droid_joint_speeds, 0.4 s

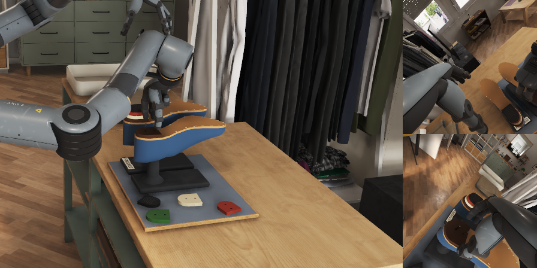R joints 75 39 -47 87 103 -81 -34, 579 16 207, 0 -1 -100, -10 100 -1, 61, tips 16 7 124, 27 84 125, 6 85 125, -13 41 59. L joints 87 68 -44 108 79 -98 56, 579 170 403, 0 0 -100, -100 0 0, 96, tips 17 13 122, 29 -106 123, 6 -107 125, -18 -107 121. Torso joints 570. Camera 287 -1422 729, 26 90 -36, 96 -26 7

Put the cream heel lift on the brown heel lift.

[0.14, 0.01, 0.09, -0.60, 0.09, -0.27, -0.44, 0.32, 0.002, -0.001, 0.000, 0.000, 0.004, 0.000, 0.000, 0.002, 0.000, 0.000, -0.002, 0.014, 0.00, 0.00, 0.00, -0.01, 0.00, 0.00, 0.00, 0.00, 0.000, 0.000, 0.000, 0.000, 0.000, 0.000, 0.000, 0.000, 0.000, 0.000, 0.000, 0.000, -0.002]
